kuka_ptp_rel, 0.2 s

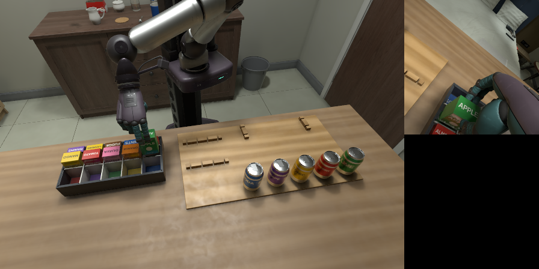R joints -1 43 -79 98 82 66 -80, 431 -361 143, 1 1 -100, 94 -35 1, 32, tips 14 22 124, 23 69 126, 6 70 125, -10 42 56, -22 42 51. Torso joints 560. Base. Camera 905 -419 623, -59 31 -74, 49 87 -3

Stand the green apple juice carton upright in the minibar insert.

PTP_REL {A1 0.58, A2 0.56, A3 1.37, A4 1.09, A5 1.37, A6 -1.06, A7 -1.47}
GRIP(17.1)
